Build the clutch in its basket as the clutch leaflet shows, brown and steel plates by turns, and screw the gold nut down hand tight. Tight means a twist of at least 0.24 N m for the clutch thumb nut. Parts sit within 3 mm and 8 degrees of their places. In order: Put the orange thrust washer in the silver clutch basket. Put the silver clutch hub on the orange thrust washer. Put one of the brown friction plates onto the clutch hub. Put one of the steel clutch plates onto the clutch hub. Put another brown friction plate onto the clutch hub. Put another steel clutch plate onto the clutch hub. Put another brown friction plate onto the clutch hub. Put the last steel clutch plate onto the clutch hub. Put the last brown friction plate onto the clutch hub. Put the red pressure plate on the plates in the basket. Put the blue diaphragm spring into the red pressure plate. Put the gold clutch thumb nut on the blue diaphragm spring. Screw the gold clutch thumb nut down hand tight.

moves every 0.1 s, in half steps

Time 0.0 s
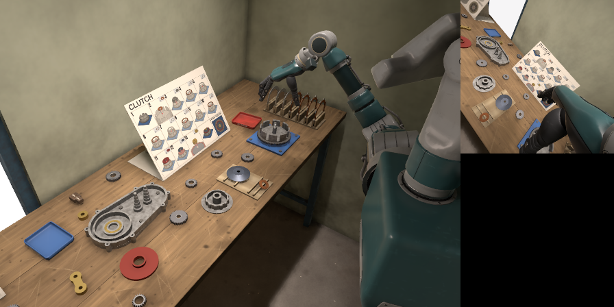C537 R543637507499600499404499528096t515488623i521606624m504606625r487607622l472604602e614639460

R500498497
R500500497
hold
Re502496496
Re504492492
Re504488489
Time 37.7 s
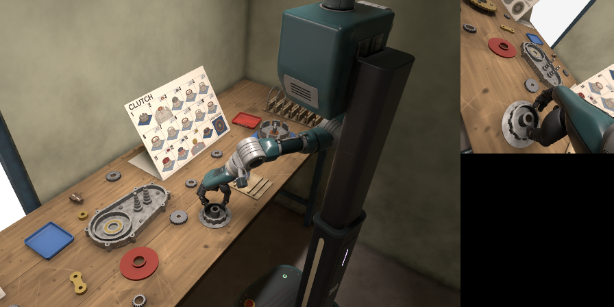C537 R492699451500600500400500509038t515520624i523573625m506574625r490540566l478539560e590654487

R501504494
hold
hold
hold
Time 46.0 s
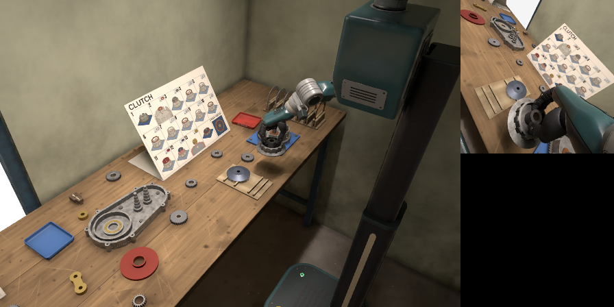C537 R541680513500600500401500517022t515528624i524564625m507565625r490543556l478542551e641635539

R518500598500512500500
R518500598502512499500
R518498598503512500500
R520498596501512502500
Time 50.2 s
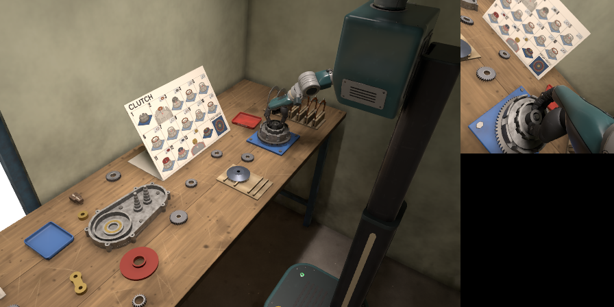C537 R550693560499600502406498535022t515528624i524564625m506565625r490543556l478542551e652617553

R502510496
R501510494
R501512494
R501512494
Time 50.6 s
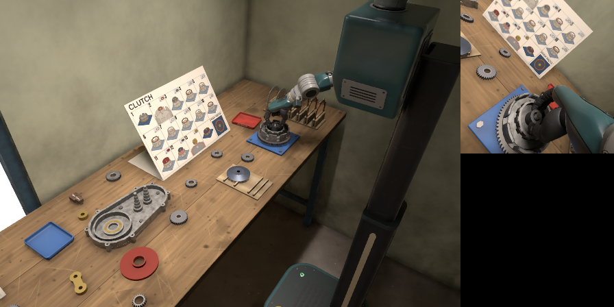C537 R550695560499600502406498535022t515528624i524564625m506565625r490543556l478542551e651618552

hold
hold
hold
R501500494t501511497i499495498m500493497
Rt500502500i500499500m500499500
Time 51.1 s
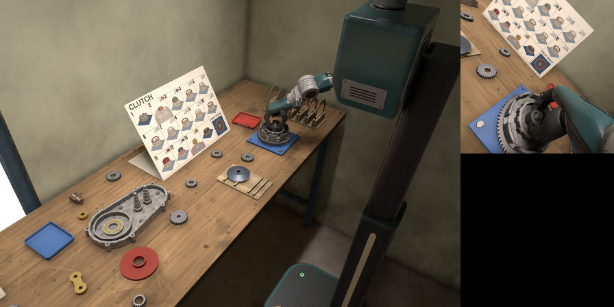C537 R550696560499600502406498535022t514528624i524564625m506566625r490543556l478542551e651619552

Rt500499500i500501500m500501500
Rt500498500i500501500m500501500
Rt500498500i500502500m500501500
Rt501498500i500503500m500502500
Rt501494500i500506500m500506500r500498502l500499502
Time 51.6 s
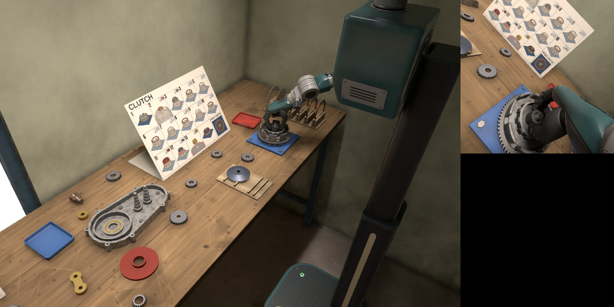C537 R550696560499600502406498535028t514525624i524567625m506568626r490543556l478542551e651619552

Ri500506500m500507499r500499504l500499503
Rt500496500m500504500r500498507l501497504
Rl501499505
R502494499m500499500r500500504
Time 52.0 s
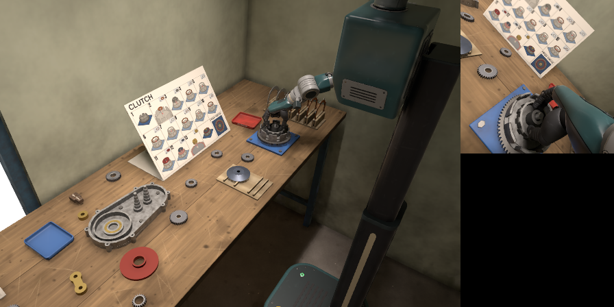C537 R550696560499600502406498535037t515522624i524572625m506574625r490541562l479539555e651619552

R502480499i500502500m500499500r500500502l500500503
R501464502500502500500r500500502
R505450509500504500500l500500502
R513446523500508500500r500500502
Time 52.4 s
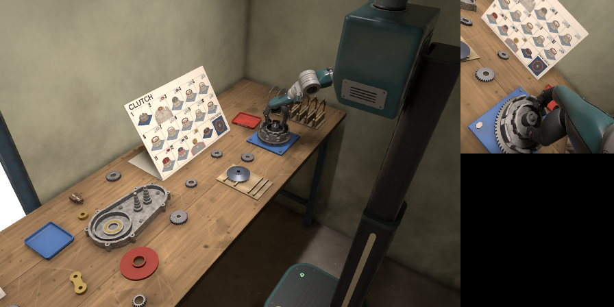C537 R550690561499600502407498536039t515520624i524574625m506573625r490541565l479539558e652615554

R525452541500516500500r500499501
R533462558499522498500
R539470569497524500500
R537476567497524500500
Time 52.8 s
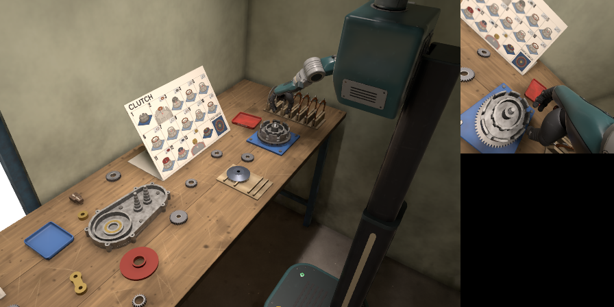C537 R557681573499600501413499549039t515520624i524574625m506573625r490540566l479539559e657605558

R532482554499520498500
R520488535499512498500
R510494515500506500500
R502498503
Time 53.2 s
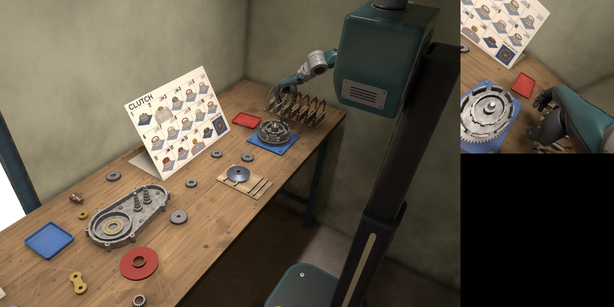C537 R562679581500600500418500557039t515520624i524574625m506573625r490540566l479539559e658599559

hold
R500498497
hold
Re506516488
Re510534474
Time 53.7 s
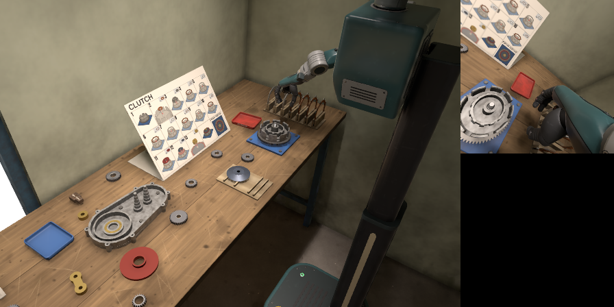C537 R561679581500600500418500557039t515520624i524574625m506573625r490540566l479539559e659600558

Re511546466
Re510550461
R500500497e507556457
R500500497502500499500e504556456
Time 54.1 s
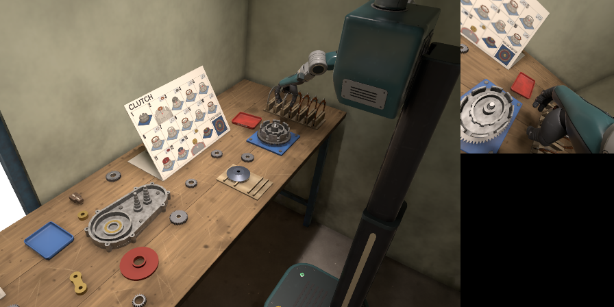C537 R562679581500600500418500557039t515520624i524574625m506573625r490540566l479539559e661611550

R500500497e502536470
Re500514487
hold
hold
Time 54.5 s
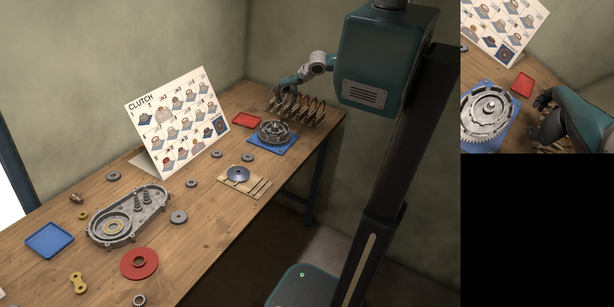C537 R562679581500600500418500557039t515520624i524574625m506573625r490540566l479539559e661616546

hold
R518496501505500496500t500503500i500498500m500497500
R541494504511500494500t500509500i500492500m500492500
R566492507515500490500i500491500
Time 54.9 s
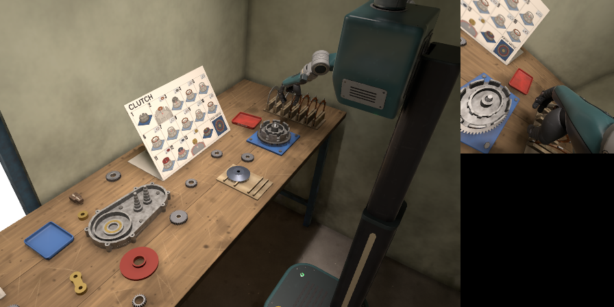C537 R567678582503600505418500557029t515525625i524569625m506568625r490540566l479539559e664614546

R583490509520500487500t501505499i500498500m500498499
R593490511523500484500t500501500i500499500m500498500
R593490511524500481500t500501500i500498500
R591492512522500483500t500504499m500497499
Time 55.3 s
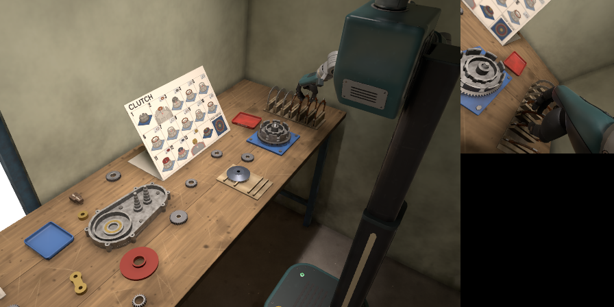C537 R587676586514597521418500557022t515528624i524566625m506565625r490540566l479539559e675605540

R585496512520500484500t500501500i500499500m500498500
R567506508517500486500m500499500
R547516504513500490500t500504499i500498499m500498499r500500499l500500499
R522526503t500501500i500498500m500499500r499500500l500499500
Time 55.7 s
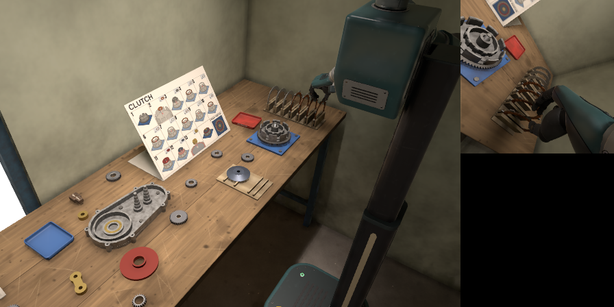C537 R600678588521593531418500557017t515531624i524564625m506563624r490540565l478539559e682603531

R507532502503500498500t500502500i500499500
R500530500t501505499i499498500m500497500r500501498l501500499
R498524497t500500501i500499501m500499501r500500501l501500500
Rt500501500i500499500m500499500r500500501
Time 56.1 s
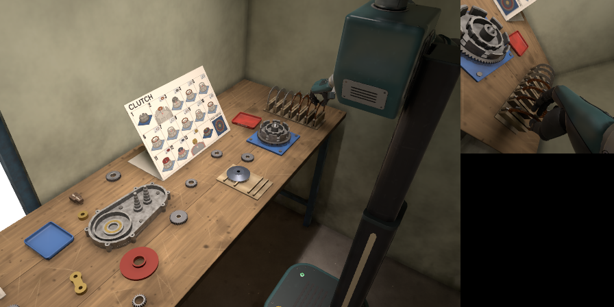C537 R600684589522592531418500557014t515533624i523563626m506562625r490540565l479539559e681607529

Rt500506499i500496499m500497499r500500499l500500499
Rt500498500i500499500m500501500r500500501l500500501
R499500498t500502501i500496501m500496501r500500501
Rt500501501i500497501m500497501r500500501l500500501
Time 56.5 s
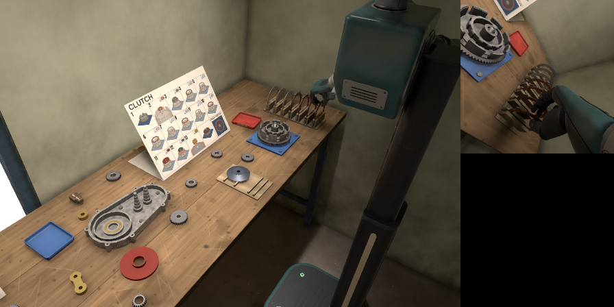C537 R600684588522592531418500557010t515534624i524560626m506560626r490540566l479539560e680607529

Ri500494500m500495500
Rt500505500i500493500m500494500
Rt499504500i500494500m500495500
Rt499504500i500495499m500495500
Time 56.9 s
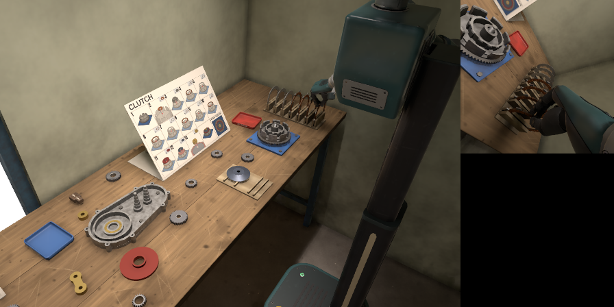C537 R600684588522592531418500557001t515538625i524554626m506554626r490540566l478539560e680607529

Rt500503499m500499499
Rt501509496i499495497m500497497r500500498l500500498
Rt502514494i498492497m500495496r500500497l501500497
Rt502515494r500500497
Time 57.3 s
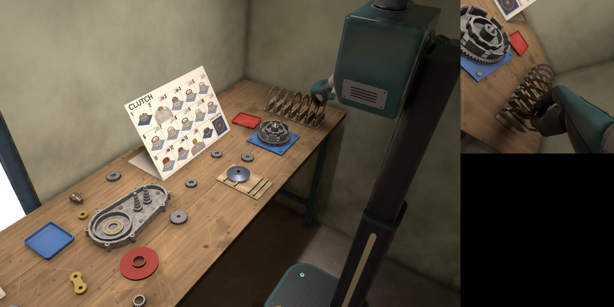C537 R600684589522592531418500557000t516539624i524553626m507553625r490540564l479539557e680607529

Rt501513495r500500497l501501497
Rr500500497
Rr500500497l501501498
Rr500500497l500500498
hold
Rr500501497l500500498
hold
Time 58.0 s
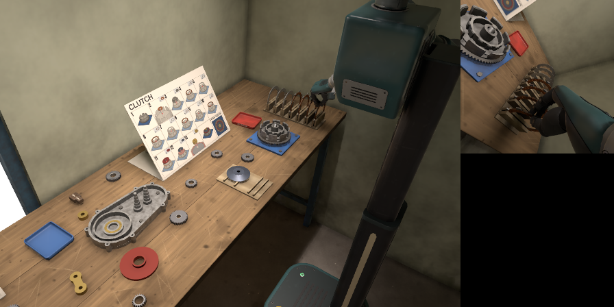C537 R600684589522592531418500557000t516539624i524553626m507553625r490540558l479540553e680607529

hold
R499484498m499495498r500501499l500501499
R499468498
R495452491502500503500
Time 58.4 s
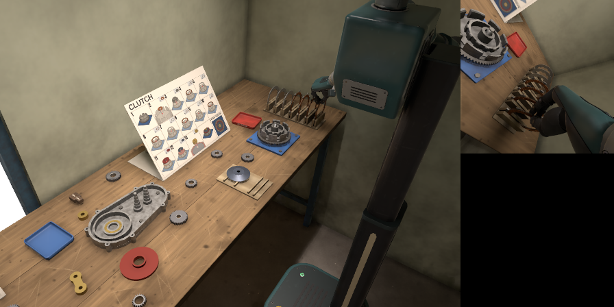C537 R600680589522592531418500557000t515539624i524553626m506553625r490541557l478541552e681605530

R490446477503498508500t502513495r499501499l500501499
R482446451507496515500e524490459
R472452428509496521500
R465462416511494527500
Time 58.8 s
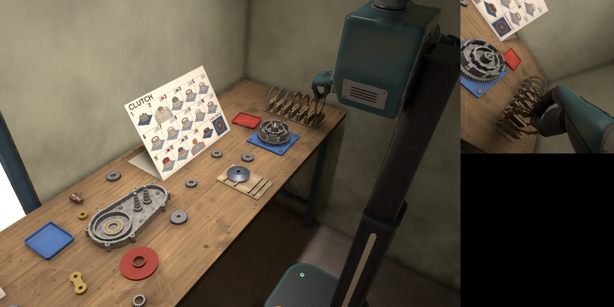C537 R596669578510593536418487555000t515540624i524552626m506553625r490542556l478542551e686604521

R459470418512494531500
R453482433514494535500
R449494451514492535500
R446504466514492535500
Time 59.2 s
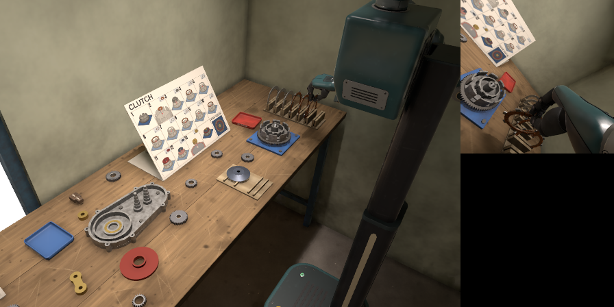C537 R585666565485588546421462548000t515540624i524552626m506553625r490542556l478542551e685615498

R445508475514492535500
R443508476516492536500
R445508475516492536500i497492497r500501500
R447510475514492535500
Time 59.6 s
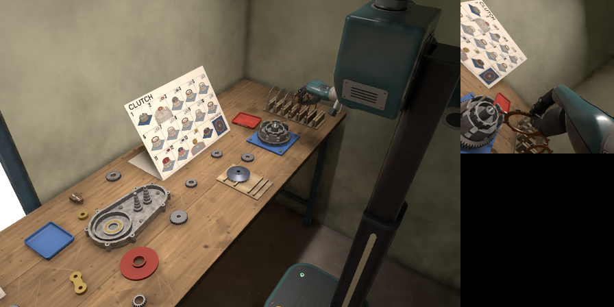C537 R573667561462575553432438539000t515540624i524553626m506553625r490542556l478542551e674627479

R451512477514492535500
R462514481516492536500
R475518484516492536500
R485522487513492536500
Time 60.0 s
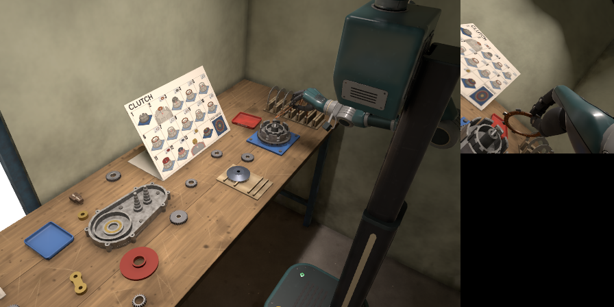C537 R565670557442557558448419528000t515540624i523553626m506553625r490543556l478542551e659635466

R489524489513492536500e458526498
R489524489516492536500e467526516
R489524489516492536500e476526534
R489524489514492535500e481526548
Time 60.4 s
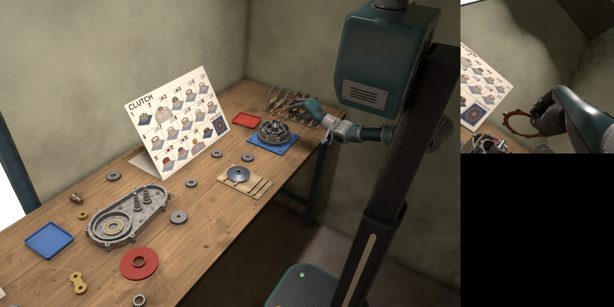C537 R563674555426534559470406516000t515540624i523553626m506553625r490543556l478542551e651640468

R489526489514492535500e484526558
R490530490513494530500e480528562
R491534492511494524500e476526560
R493532495507496515500e480518552
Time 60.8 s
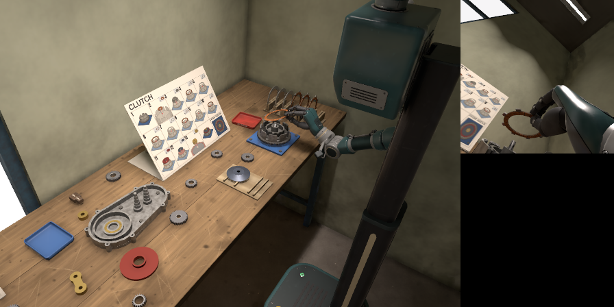C537 R561679553419513557489401507000t515540624i523553626m506553625r490543556l478542551e647646479

R496528498503498508500e488510543
R498518497e495506527
R499508498
hold
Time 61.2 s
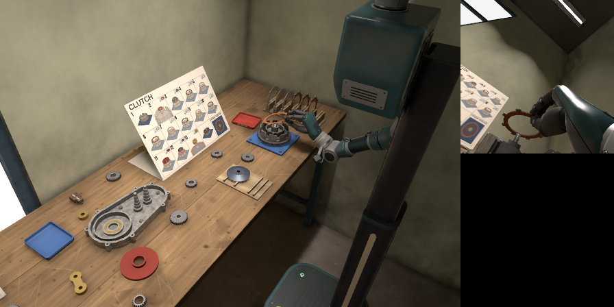C537 R560683553419511557491401506000t515540624i523553626m506553625r490543556l478542551e645647485

hold
R498506497500498503500
R498516497e492506519
R496524498501500504500e488508530
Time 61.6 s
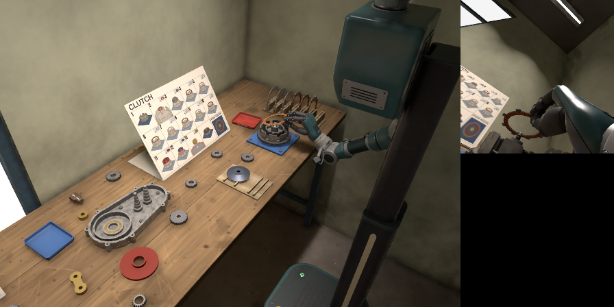C537 R560685553418510557493400506000t515540624i523553626m506553625r490543556l478542551e644648486

R497528500501500504500
R496528498
R498526497501498502500
R498522497
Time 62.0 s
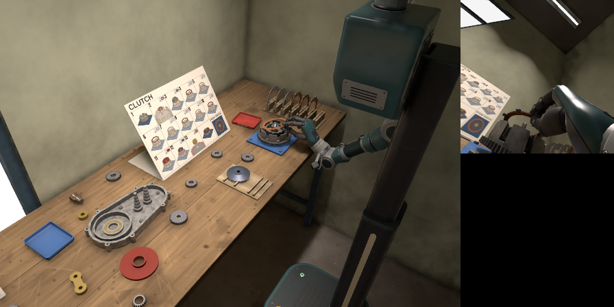C537 R560690553418507556495400505000t515540624i523553626m506553625r490543556l478542551e640650491

R499518498500500500500
R499514498
R499510498
hold
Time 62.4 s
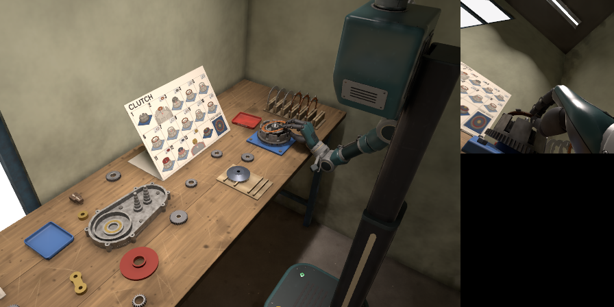C537 R560693553418507556495400505000t515540623i523553626m506553625r490543556l478542551e637651493

hold
Rt503512496i499491496m499494497
hold
Rt502509497i499494497m500495497
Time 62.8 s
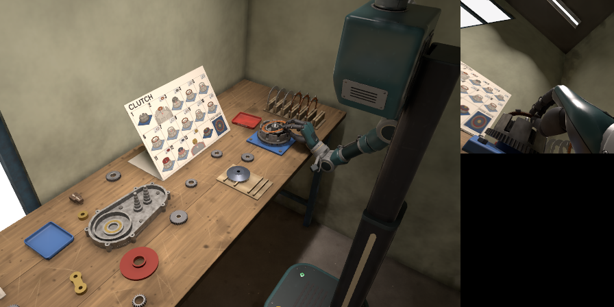C537 R560693553418507556495400505000t515540624i524552626m506553625r490543556l478542551e637651493

R499498498498500497500t501503499i499498499m500498499
R499494498494500492500t500500499i499501501m500501500
R499490498490502485500t500499500i499501500m500501500e544484488
R499488498490502480500t500498500i499502500m500502500e558478493
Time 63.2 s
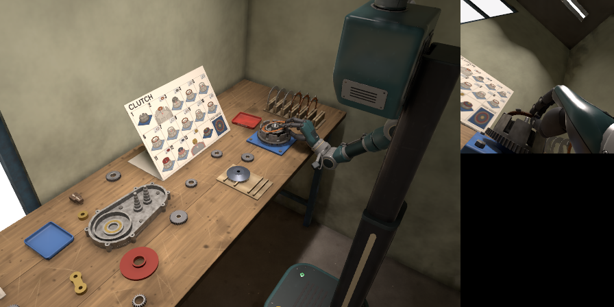C537 R559692553419517556487401511002t515538624i523554626m506555625r490543556l478542551e642649491

R499488498488502479500t500498500i500502500m500503500e557478491
R499488498487500480500t500494500i499507500m500506500r500499501l500499501e549478485
R499488498487500480500t500490500i500511500m500509500r500498504
R499490498488502481500i500509499l501498505
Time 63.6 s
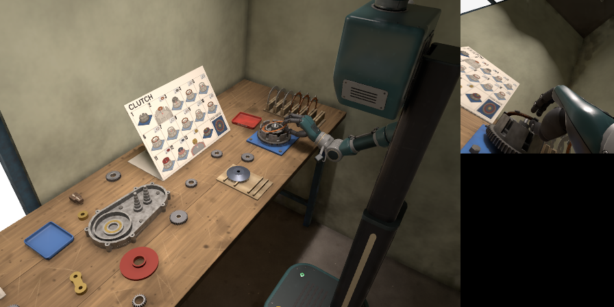C537 R560691553423534554473406520017t515530624i523563626m506562625r490541558l478541552e652644488

R500492497489502483500t500496500m500505500r500499507l501499503
R503496495489500483500l501499506
R509498493486500478500t500500501r500500504
R513500490482500474500r500500502l500499504
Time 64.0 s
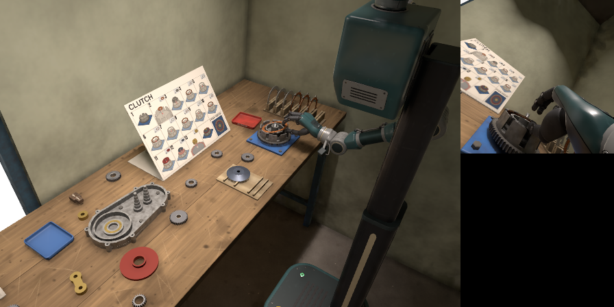C537 R561691552429550550460413529023t515528624i523566625m506566625r490541565l479539558e659640485

R511502491479500470500r500500502l500500502
R505508493478500469500
R499516498478500469500
R496520501479500470500
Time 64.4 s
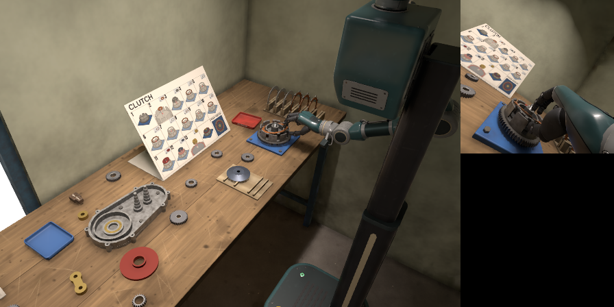C537 R563694551443571541442430541023t515528625i523566625m506566625r490541566l478539560e664636482

R497520502482500474500
R497518500486500478500
R497512500489500483500
R499502498489500486500
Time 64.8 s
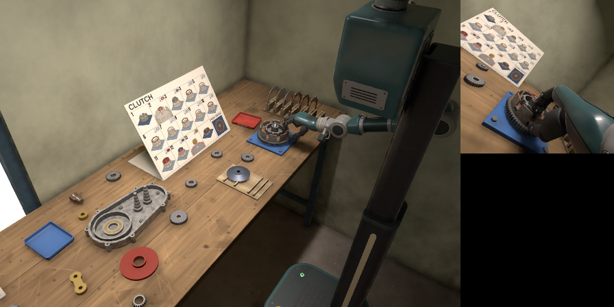C537 R563697551454582533433443548023t515528625i523566625m506566625r490541566l478539560e664637482

R498482501488500484500
R496464508487500480500t500503500i500498500m500497500
R493450526483500475500t500504499i500499500m500499500
R491446547479500470500t501509498i500497499m500497499r500500498l501500498
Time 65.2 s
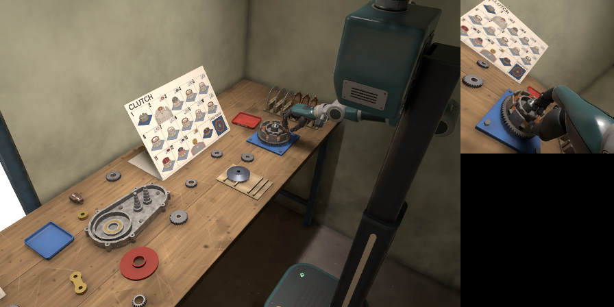C537 R563690554467592523425460553018t515531624i523564625m506564625r490541566l478539560e664637484

R490450571478500469500t500501500i501500500m500499500r500499500l501500500
R489458587478500469500t500504499i500498500m500497499r500500499l500500499
R488466595478500469500t500508498i499496500m500496499r500500497l500500498
R490470591479500470500t500499500i500501500m500501500r500500501l500500501e459496636
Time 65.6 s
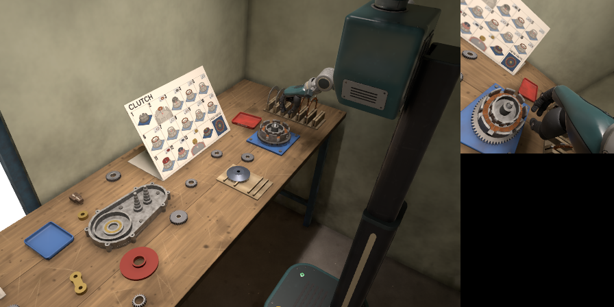C537 R562682572488599508419486557008t515538623i523561625m506560624r490540564l479539558e660639508

R492474575483500475500t500495501i501500500m500501501
R494480553488500481500m500502501r500500502l500500502
R498490527494500489500
R501496507
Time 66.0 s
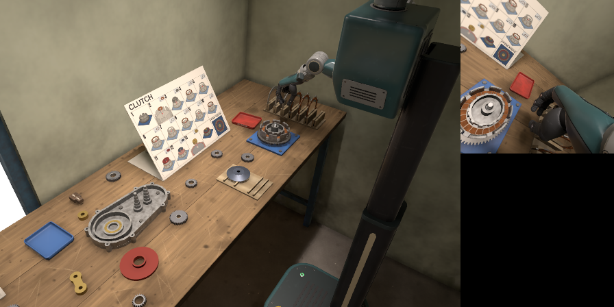C537 R561679582500600500418500558016t515531624i524562625m506562625r490540566l478539560e653637526

Ri499500500
R500498497500500500500
hold
hold
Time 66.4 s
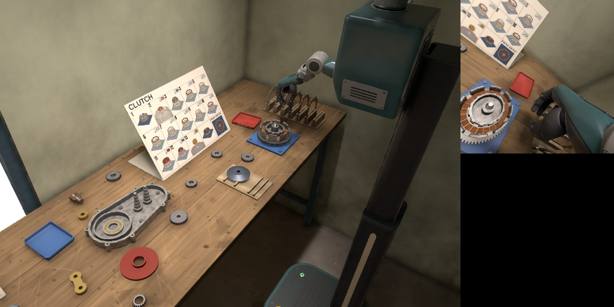C537 R561679582500600500418500558016t515531624i523562625m506562625r490540566l478539560e653637526

R504498518503500498500
R509494541506500495500
R516492569511500494500
R519490586514500492500
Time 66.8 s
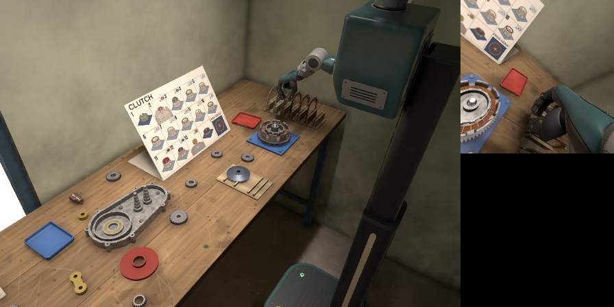C537 R564678592504600505418500558016t515531624i523562625m506562625r490540566l478539560e652635530

R521490595514500489500
R519490592514498489500
R516500576512500493500
R513510556509500495500
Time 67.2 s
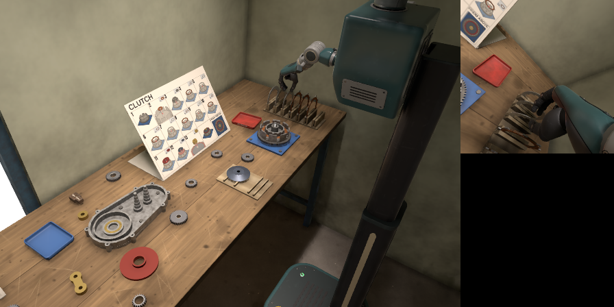C537 R568677611510599513418500558016t515531624i523562625m506562625r490540566l478539560e649631540

R509524528506500498500
R505532509
R500532497
R500522497
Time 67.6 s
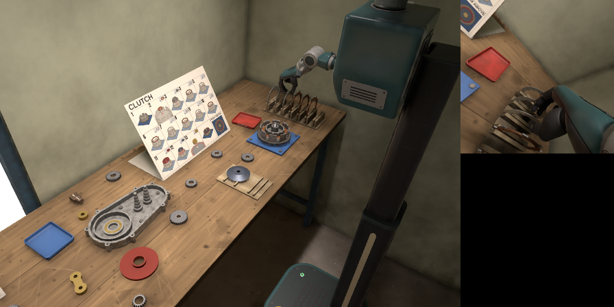C537 R569684614511598515418500557016t515531624i523562625m506562625r490540566l478539560e647632540

R500512497502500499500
hold
hold
Rt500502500i500499500m500498500
Rt500504500i500496500m500495500
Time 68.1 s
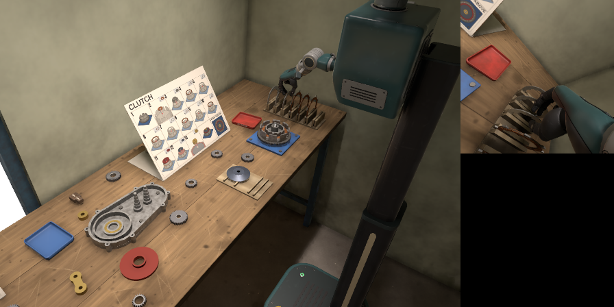C537 R569685614511598516418500557015t515532624i523562625m506561625r490540566l478539560e647632540

hold
Rt500504500i500496500m500495500
Rt500503500i500496500m500495500
Rt500503500i500496500m500495500
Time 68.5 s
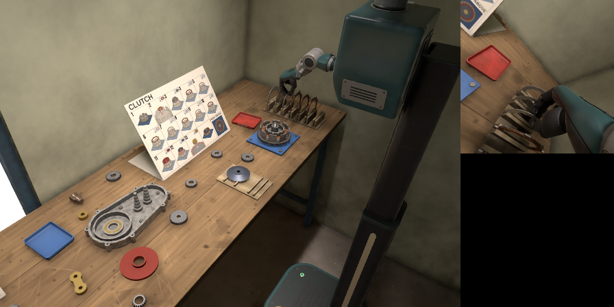C537 R569685614511598516418500557004t516537624i523557625m506555625r490540566l478539560e647632540

Rt500504500i500496500m500495500
Ri500496500
Rt499500500i500496500m500499500
Rt500503499i500499500m500498499
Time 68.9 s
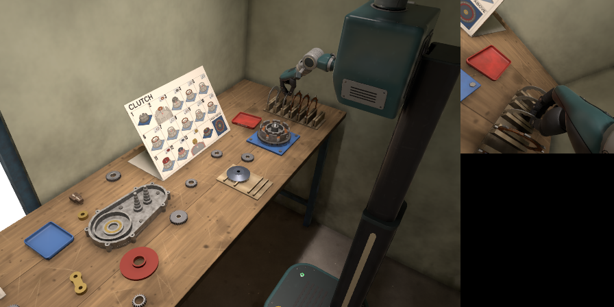C537 R569685614511598516418500557000t515538625i524552626m506552626r490540566l478539560e647632540

Rt501509497i499498498m500495497r500500498l501500498
Rt501514494i499496497m499493496r500500497
Rt501514495r500500497l501500497
Ri499495498r500500497
Rt501512496r500500497l501500497
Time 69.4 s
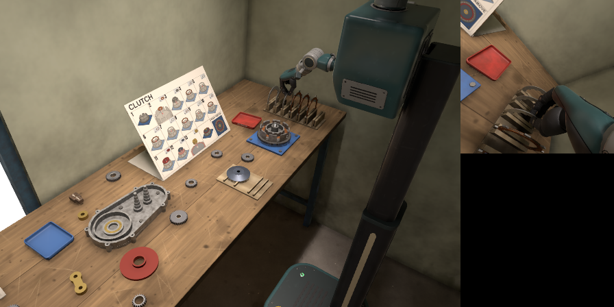C537 R569685614511598516418500557000t515540624i523552624m505552625r490540563l479539557e647632540

Rr500500497
Rr500500497l500500498
Rr500501497l500500498
hold
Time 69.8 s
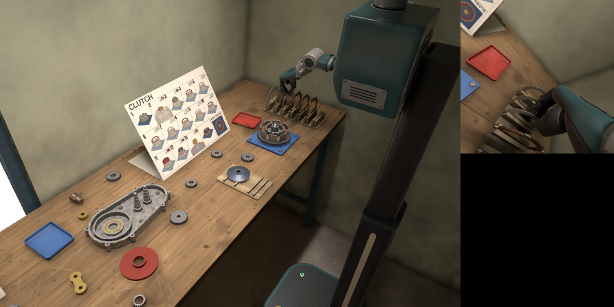C537 R569685614511598516418500557000t515540624i523552624m505552625r490540559l479539554e647632540

Ri499496499r500501498l500501498
R502498496
hold
Rm500493496r499501499l500501499
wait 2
